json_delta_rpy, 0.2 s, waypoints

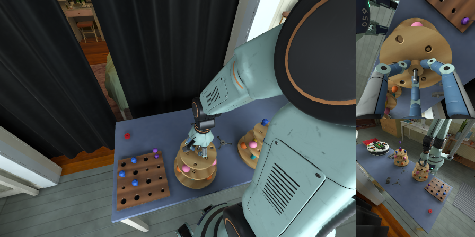R 271 -69 191, 0 0 -100, 97 -23 0, 24, tips 0 -19 146, 17 10 146, -18 10 146. Base. Camera 41 170 745, 58 -34 -74, -51 -86 0

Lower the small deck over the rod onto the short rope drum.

{"arm": {"position": {"x": 0.1, "y": 0.0, "z": -0.3}, "grip": 0.07, "thumb": {"thumb_x": 0.0, "thumb_y": -1.0, "thumb_z": 0.0}, "index": {"index_x": -1.0, "index_y": 0.0, "index_z": 0.0}, "middle": {"middle_x": 1.0, "middle_y": 0.0, "middle_z": 0.0}}, "base": {"forward": 0.1, "left": 0.1, "turn_left": 0.0}}
